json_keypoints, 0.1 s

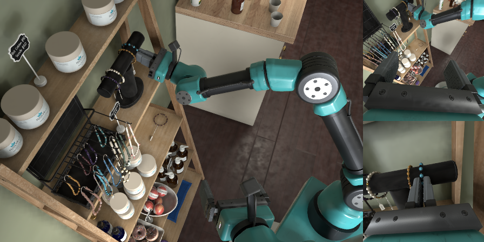R 826 -41 495, 94 26 23, 27 -96 -1, 6. L 333 212 669, 72 -54 -44, -67 -71 -22, 94. Camera 279 423 1314, 31 -38 -87, -79 -62 -1
{"right": {"points": [713.7, -72.3, 467.2, 822.6, -28.5, 495.0, 829.6, -53.5, 494.8]}, "left": {"points": [247.3, 276.9, 721.5, 294.8, 171.6, 655.9, 371.5, 252.0, 681.3]}}

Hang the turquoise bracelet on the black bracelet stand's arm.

{"right": {"points": [713.5, -72.4, 466.3, 821.1, -23.8, 494.1, 830.8, -58.4, 493.8]}}
